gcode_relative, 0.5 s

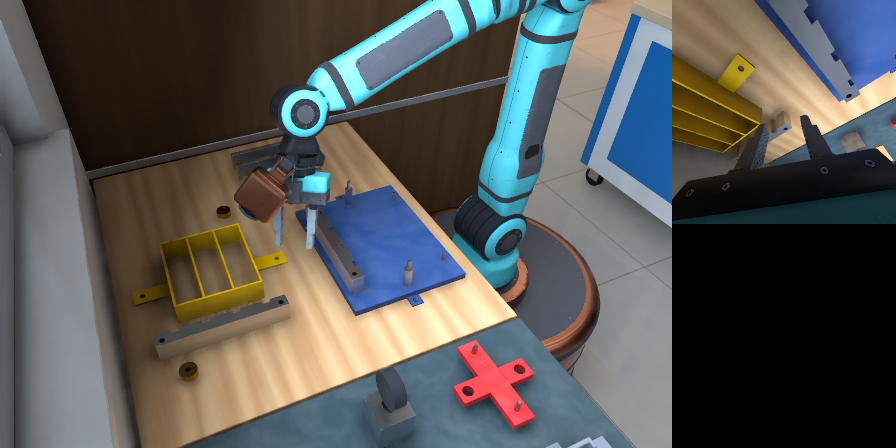R 609 -92 106, 32 25 -91, -60 80 1, 45. Camera 1054 467 765, -53 -54 -66, -71 70 0

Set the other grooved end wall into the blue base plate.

G91 G1 X78.4 Y5.7 Z-2.7 A-0.2 B0.4 C-29.6 S45.0
